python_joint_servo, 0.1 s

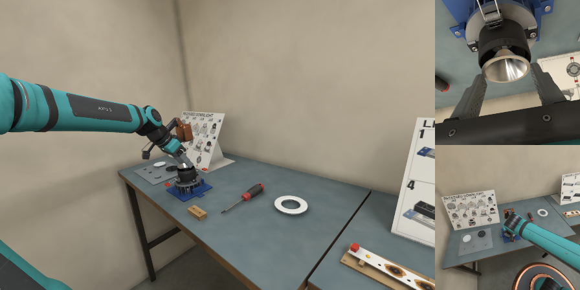R joints -38 -21 126 -23 50 44, 468 240 121, 53 4 -85, -10 100 -1, 61. Camera 175 -485 399, 51 81 -28, 83 -55 -11
arm.servo_j([-0.672, -0.370, 2.206, -0.397, 0.866, 0.762])
arm.gripper.move(0.061)

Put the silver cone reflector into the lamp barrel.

arm.servo_j([-0.671, -0.366, 2.218, -0.400, 0.853, 0.769])
arm.gripper.move(0.076)
